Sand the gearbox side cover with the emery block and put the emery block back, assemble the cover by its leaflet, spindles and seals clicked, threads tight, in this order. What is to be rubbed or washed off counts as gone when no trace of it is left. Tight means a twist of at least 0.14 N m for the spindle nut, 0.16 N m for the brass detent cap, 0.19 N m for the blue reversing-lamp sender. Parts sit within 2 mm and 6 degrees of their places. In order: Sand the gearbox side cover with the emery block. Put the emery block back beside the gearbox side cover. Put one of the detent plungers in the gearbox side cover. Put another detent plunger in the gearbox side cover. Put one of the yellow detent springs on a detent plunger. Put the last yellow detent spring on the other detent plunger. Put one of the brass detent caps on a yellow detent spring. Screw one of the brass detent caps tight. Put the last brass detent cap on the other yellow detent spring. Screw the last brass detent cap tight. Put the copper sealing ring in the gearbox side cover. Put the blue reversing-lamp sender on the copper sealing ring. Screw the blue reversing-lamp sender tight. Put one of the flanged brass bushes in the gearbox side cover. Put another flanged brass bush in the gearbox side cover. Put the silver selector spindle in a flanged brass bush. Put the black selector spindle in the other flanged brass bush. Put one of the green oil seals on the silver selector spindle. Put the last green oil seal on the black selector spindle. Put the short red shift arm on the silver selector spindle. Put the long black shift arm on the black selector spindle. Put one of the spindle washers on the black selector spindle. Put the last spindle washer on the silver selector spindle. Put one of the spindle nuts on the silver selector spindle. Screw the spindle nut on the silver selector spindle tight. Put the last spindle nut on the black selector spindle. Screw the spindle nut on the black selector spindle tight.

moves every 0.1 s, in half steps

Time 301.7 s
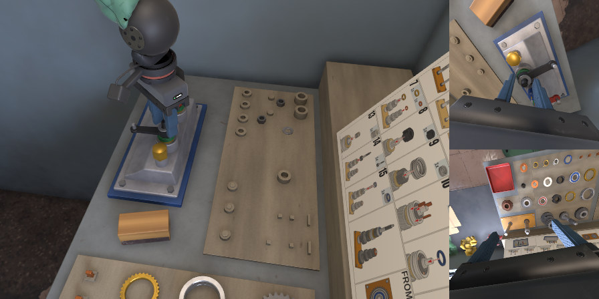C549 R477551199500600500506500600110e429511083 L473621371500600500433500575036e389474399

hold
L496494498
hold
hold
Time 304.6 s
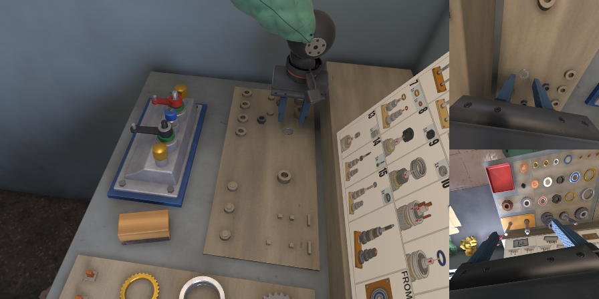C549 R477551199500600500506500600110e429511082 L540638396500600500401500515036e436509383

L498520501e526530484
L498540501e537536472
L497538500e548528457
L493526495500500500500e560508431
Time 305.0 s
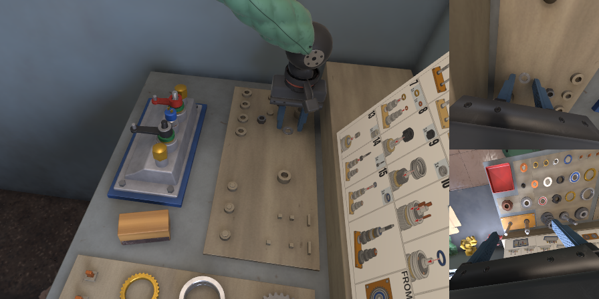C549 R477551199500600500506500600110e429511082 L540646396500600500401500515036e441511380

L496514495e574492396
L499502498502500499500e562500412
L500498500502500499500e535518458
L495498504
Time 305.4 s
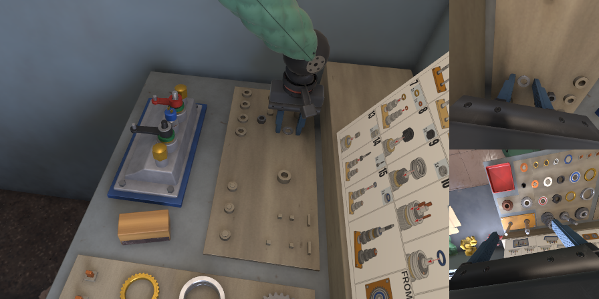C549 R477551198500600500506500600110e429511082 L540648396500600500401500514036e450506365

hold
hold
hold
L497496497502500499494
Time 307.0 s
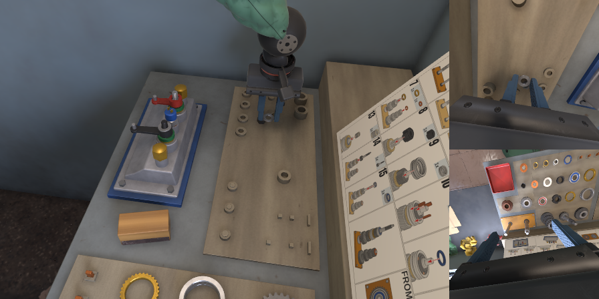C549 R476551199500600500506500600110e429511082 L525636396501600500401501510025e434494378

L411444494500492500500e416476571
L411442494500492503500e409482571
L411442494500494503500e417478554
L410442495500494503500
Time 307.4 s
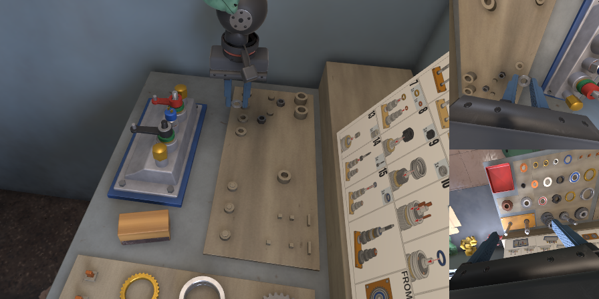C549 R477551199500600500506500600110e429511082 L506624394501600500400501506025e412485393

L410442495501492502500
L408440493501492502500
L407440495500494503500e438448500
L409448498500494503500e445454497
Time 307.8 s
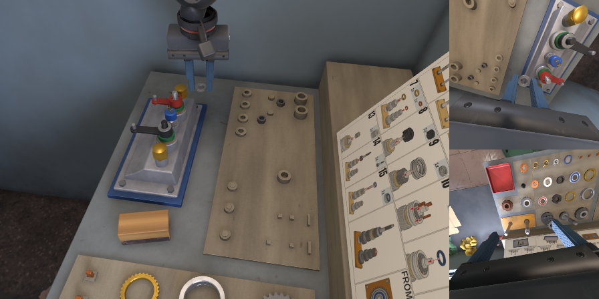C549 R477551199500600500506500600110e429511082 L487613393501600500400501500025e394472395

L417464497500494503500e455464496
L432486497501494502500
L463508500
L489518499
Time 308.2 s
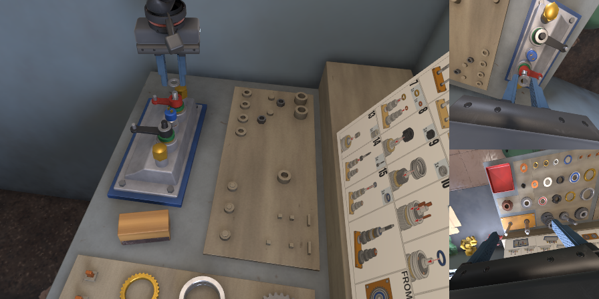C549 R477551199500600500506500600110e429511083 L476612393500600501400500497025e385466394

L497512500
hold
L496494498
hold
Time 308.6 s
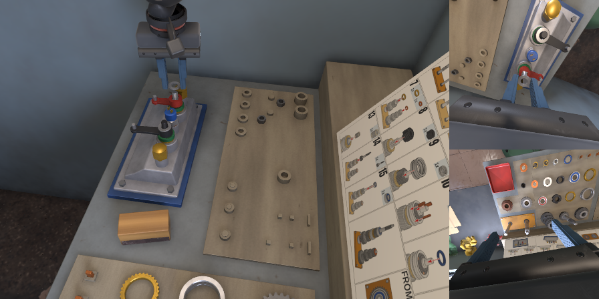C549 R477551199500600500506500600110e429511083 L476613393500600501400500497025e386466395

hold
hold
hold
L497510497
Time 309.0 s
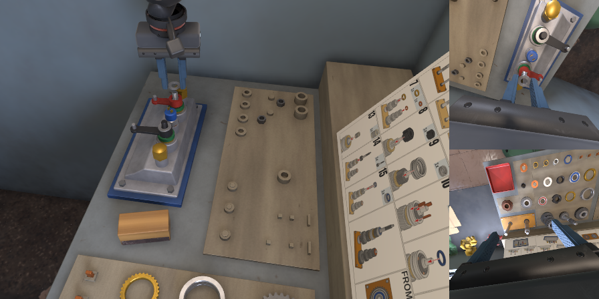C549 R477551199500600500506500600110e429511083 L476613393500600501400500497025e386466395

L496522495
L497524497
L499518498
L497514497499500498500
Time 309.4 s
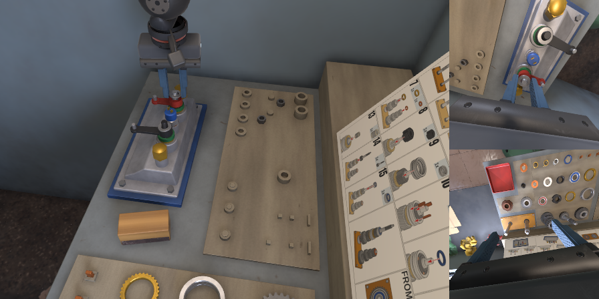C549 R477551199500600500506500600110e429511083 L476619393500600501400500497025e389469395

L497512497e524518501
L497506500e524514498
Le518512500
L497496497
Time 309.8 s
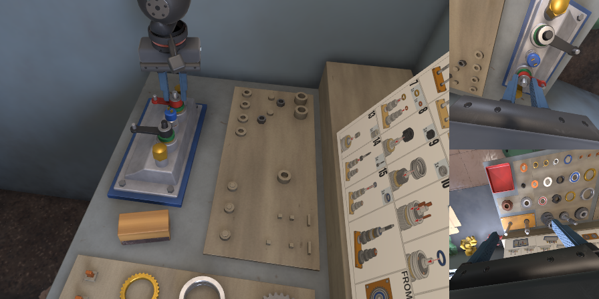C549 R477551199500600500506500600110e429511082 L476620393500600500400500497025e391470395

hold
hold
hold
L497496500500500500510
L497496500500500500506
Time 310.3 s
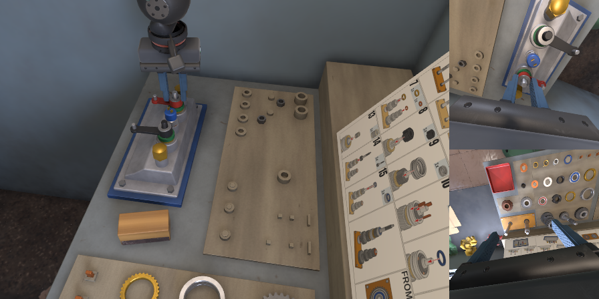C549 R477551199500600500506500600110e429511083 L476621393500600500400500497031e391470395

hold
hold
hold
hold
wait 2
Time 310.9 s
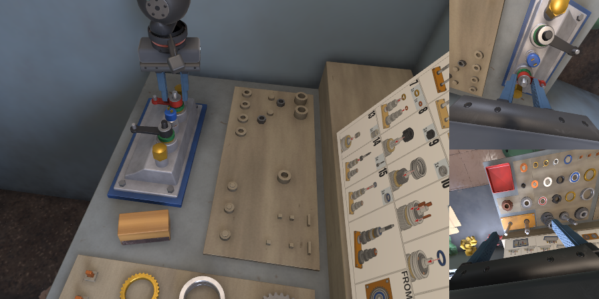C549 R477551199500600500506500600110e429511082 L476621393500600500400500497031e390470396

L499472498
L502448499
L518440506
L540448516500498500500
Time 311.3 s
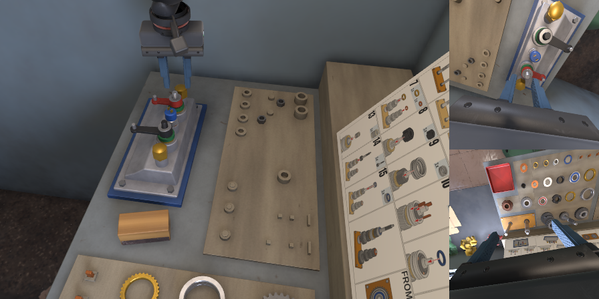C549 R476551199500600500506500600110e429511082 L479611394500600500400500497031e386467395

L563484525500496500500e548534501
L577524532501496502500
L585542536501496502500
L585542536
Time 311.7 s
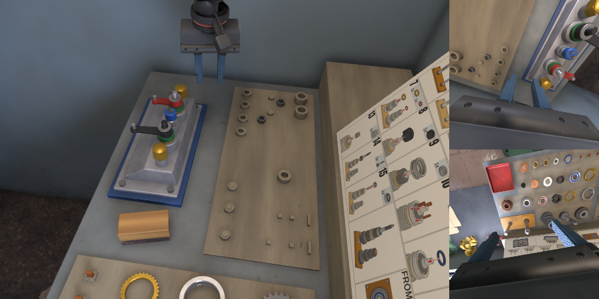C549 R477551199500600500506500600110e429511083 L496616401499600500400499494031e397476396

L581540534500496497500e580574498
L578538534e583572490
L579538533500496497500e585578486
L582538533
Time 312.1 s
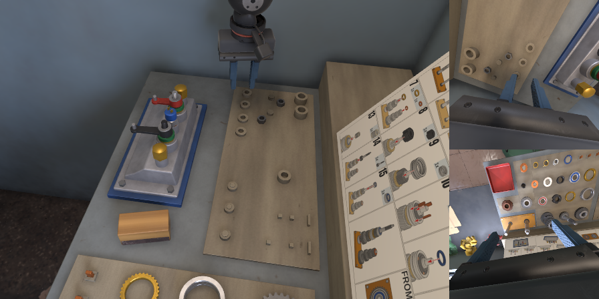C549 R477551199500600500506500600110e429511082 L512624408499600500400499491031e412490396

L584542534502496499500
L585542536502496499500
L579540533
L571534529500498497500
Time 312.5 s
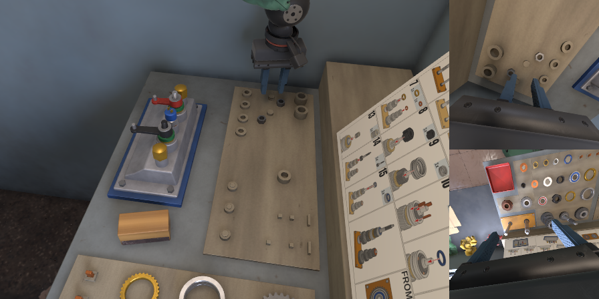C549 R477551199500600500506500600110e429511082 L532635417499600500401499489031e427508392

L545520520
L522512508502498499500e564530446
L514502504e578504419
L512492498503500497500e559504437
